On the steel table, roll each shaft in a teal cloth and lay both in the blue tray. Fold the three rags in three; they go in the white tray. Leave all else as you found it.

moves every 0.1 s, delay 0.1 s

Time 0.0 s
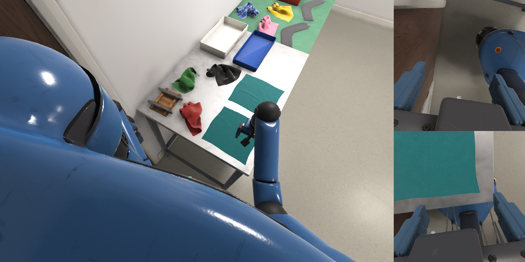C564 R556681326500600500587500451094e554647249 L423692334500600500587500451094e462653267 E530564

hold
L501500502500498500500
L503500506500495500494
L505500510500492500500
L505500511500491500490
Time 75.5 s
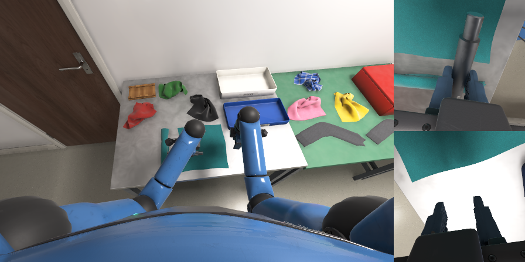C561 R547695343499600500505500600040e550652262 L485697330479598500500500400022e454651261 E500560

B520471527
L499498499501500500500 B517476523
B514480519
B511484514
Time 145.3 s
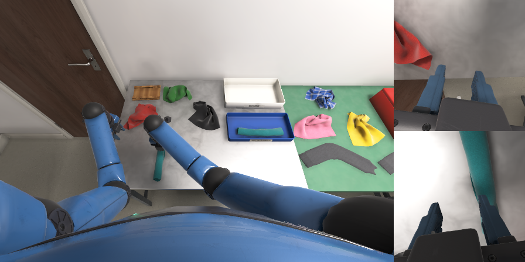C560 R461701336506600500401506511054e516637282 L404693354500599515469514406040e434648273 E500560

R484511498500496499500
R486510499500497499500
R489507499500498500500
R494503499500499500500
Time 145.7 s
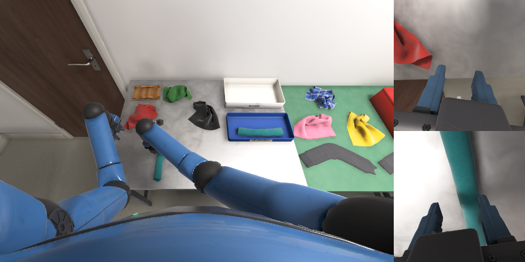C560 R455705336508600500401508506054e508631285 L404693354500599515469514406040e434648273 E500560

R499501499
hold
hold
hold
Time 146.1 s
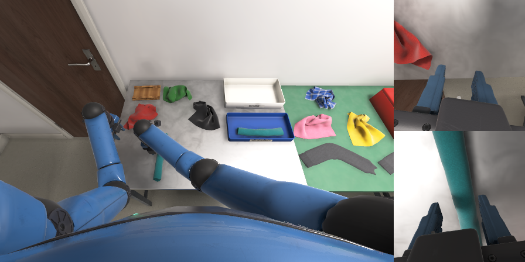C560 R453707335509600500400509505054e507630285 L404693354501599515469514406040e434648273 E500560

R500505500
R501511500
R501514500500499500500
R501515499
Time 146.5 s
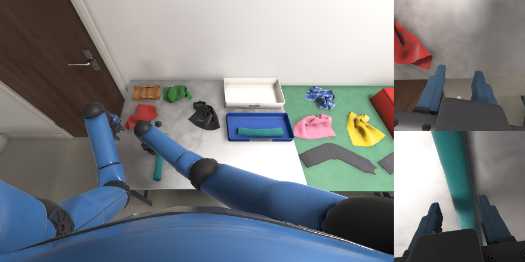C560 R453709335509600500400509505054e506629286 L404693354501599515469514406040e434648273 E500560

R501512499
R501508500500500500493
R500504500
hold
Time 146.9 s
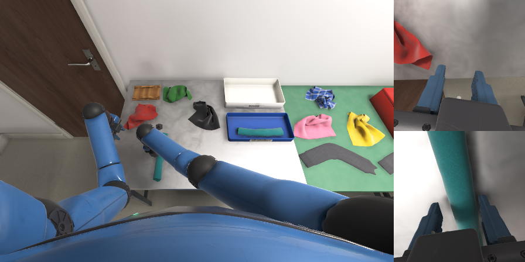C560 R453715335509600500400509504054e505627287 L404693354501599515469514406040e434648273 E500560

hold
R500500500500500500493
hold
R501500500500500500494
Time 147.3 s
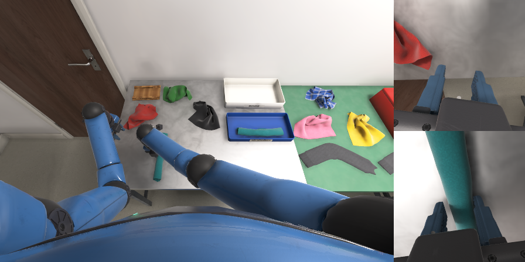C560 R453715335509600500400509504040e504626288 L404693354501599515469514406040e434648273 E500560

hold
hold
R500500500500500500493
hold
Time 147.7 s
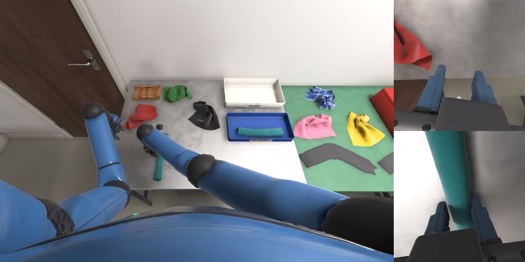C560 R453715335509600500400509504034e505627288 L404693354501599515469514406040e434648273 E500560

R500500500500500500493
hold
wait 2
R501501499500500500493
R501501499500500500504
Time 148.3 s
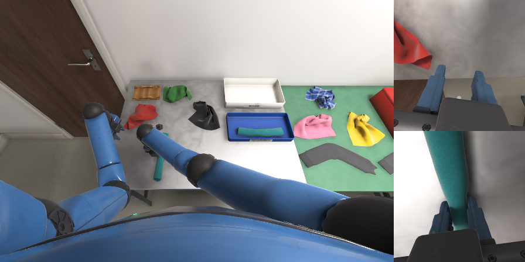C560 R453716335509600500400509504025e504626288 L404693354501599515469514406040e434648273 E500560

hold
hold
R500501500
hold
hold
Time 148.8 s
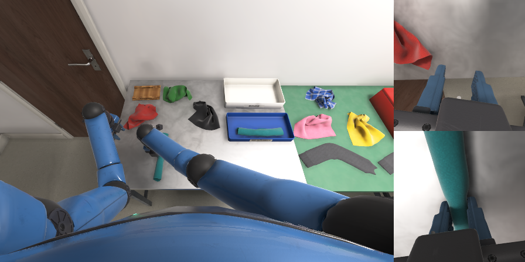C560 R453716335509600500400509504024e504626288 L404693354501599515469514406040e434648273 E500560

hold
R501494500500500501500
R502486500500501502500
R501479501500501503500
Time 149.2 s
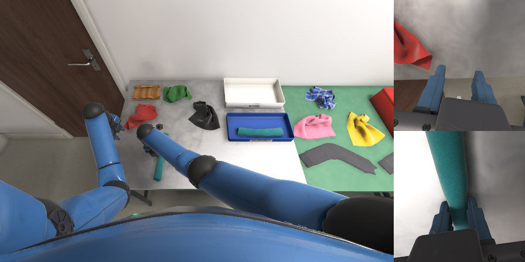C560 R454714335508600499400508504024e505627287 L404693354501599515469514406040e434648273 E500560

R501474501501501503500
R502474500501501502500
R503477500500502502500
R504482500500503502500
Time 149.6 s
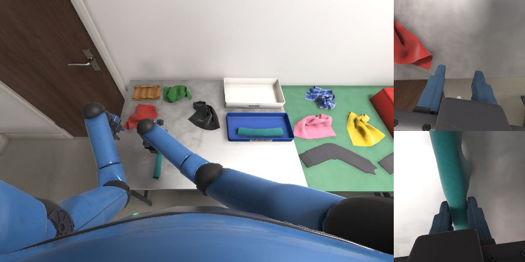C560 R454704335504600500400504506024e511633283 L404693354501599515469514406040e434648273 E500560

R506486501500504501500
R512488503500506501500
R519488504501509502500
R525490503501511501500
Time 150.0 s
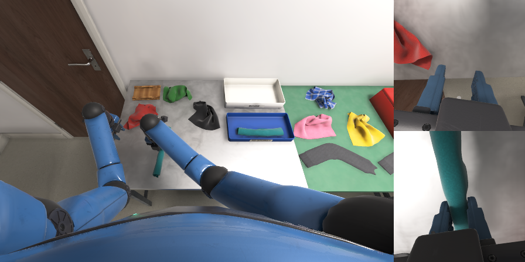C561 R459698336502600500401502514024e515636282 L404693354501599515469514406040e434648273 E500560

R529490504501513501500
R533491506501515501500
R536492507501517501500
R537492507501517501500
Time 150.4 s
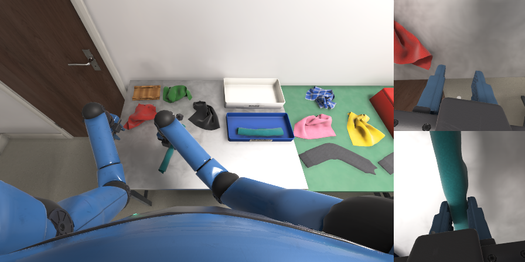C560 R472694339500600502406500535024e524642279 L404693354501599515469514406040e434648273 E500560

R538493507501517501500
R539495507501517501500
R538496508501516500500
R537497509500515500500
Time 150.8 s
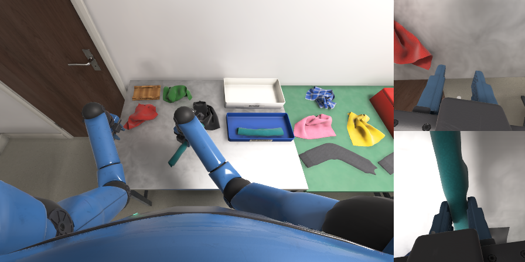C561 R487692342499600503417497556024e533646275 L404693354501599515469514406040e434648273 E500560

R536497510501514500500
R537498512502514500500
R539498515501515501500
R541498517501515501500
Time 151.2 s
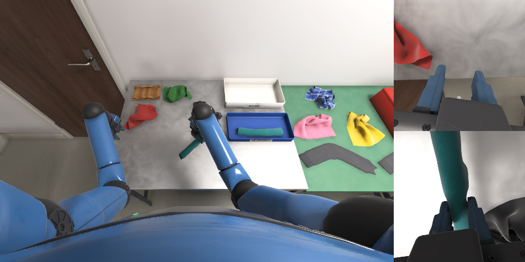C561 R506692348499600505434496575024e539648274 L404693354501599515469514406040e434648273 E500560

R542499518502515500500
R542498519502516500500
R543498520502516501500
R543498521502515501500
